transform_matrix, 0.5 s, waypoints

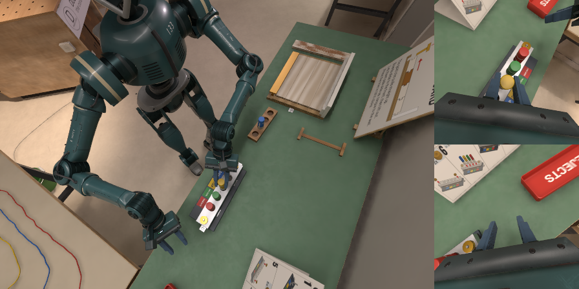R 549 -430 933, 61 -16 -77, -25 -97 1, 43. L 520 -175 946, 34 -53 -78, -84 -54 1, 26. Base. Camera 695 -250 1663, -37 23 -90, 73 68 -13
right matrix: 0.750 -0.245 0.614 0.549 -0.185 -0.969 -0.161 -0.430 0.635 0.007 -0.773 0.933; gripper: 0.043
left matrix: 0.427 -0.839 0.337 0.520 -0.652 -0.544 -0.529 -0.175 0.627 0.007 -0.779 0.946; gripper: 0.026
base: 0.000 0.000 0.000

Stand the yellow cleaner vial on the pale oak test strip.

right matrix: 0.750 -0.245 0.614 0.549 -0.186 -0.969 -0.161 -0.430 0.635 0.007 -0.773 0.933
left matrix: 0.427 -0.839 0.337 0.520 -0.651 -0.545 -0.528 -0.175 0.627 0.006 -0.779 0.933; gripper: 0.016
